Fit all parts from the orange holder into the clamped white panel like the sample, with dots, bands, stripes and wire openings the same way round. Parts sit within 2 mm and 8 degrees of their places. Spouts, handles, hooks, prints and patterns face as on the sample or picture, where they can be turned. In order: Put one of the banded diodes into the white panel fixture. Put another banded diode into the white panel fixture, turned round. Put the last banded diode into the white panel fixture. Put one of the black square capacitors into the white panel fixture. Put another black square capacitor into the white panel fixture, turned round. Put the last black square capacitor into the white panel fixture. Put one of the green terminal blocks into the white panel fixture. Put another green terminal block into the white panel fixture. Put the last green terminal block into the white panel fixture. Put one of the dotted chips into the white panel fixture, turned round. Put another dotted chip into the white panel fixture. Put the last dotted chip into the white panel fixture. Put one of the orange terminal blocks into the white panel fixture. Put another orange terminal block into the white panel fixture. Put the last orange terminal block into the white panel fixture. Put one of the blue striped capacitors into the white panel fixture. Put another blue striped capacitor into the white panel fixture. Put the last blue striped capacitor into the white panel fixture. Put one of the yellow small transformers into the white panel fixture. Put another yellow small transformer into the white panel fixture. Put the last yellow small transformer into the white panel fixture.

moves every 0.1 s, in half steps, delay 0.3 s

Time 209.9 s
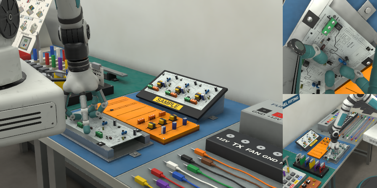C519 R460616530505600503592494539027t500480633i613464629m514520633r488516633l387463629e447465477

R498494497
R499496498
hold
hold
hold
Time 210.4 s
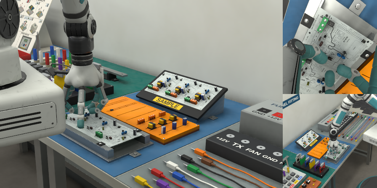C519 R460613530502600501595498533024t500480633i613464629m512517633r488516633l387463629e448464476

hold
R500502500t500504500m498497500r502497500
R500506500t500505500m497496500r503496500
R502508499t500505500m497496500r503496500
R501508497t500505500m497495500r503496500
R499506498t500505500m497495500r503496500
R499506498t500505500m497495500r503496500
R499504498t500505500m497495500r503496500
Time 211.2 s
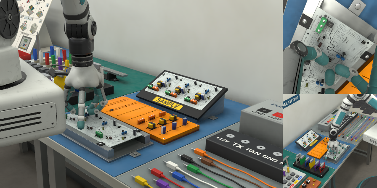C519 R461614531502600501595498533016t500484633i613464629m509513633r490513633l387463629e448465477

R501502497t500505499m496495499r504495499
R500502496t500505500m495495501r504495500
R498502497t500501499m497498499r503498499
R498502497t500505496i499500501m495496495r505496495l502501502
Rt500503498i495502505m496497496r504497496l506502505
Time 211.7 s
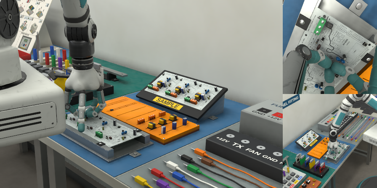C519 R461616531502600501595498533003t500492633i613464629m507507634r493508634l387463629e448467478

R501498497i494502505r504498497
Rl506502505
Rl506502505
R498500497i496501503l505502504
R497502495i495501503l504501503
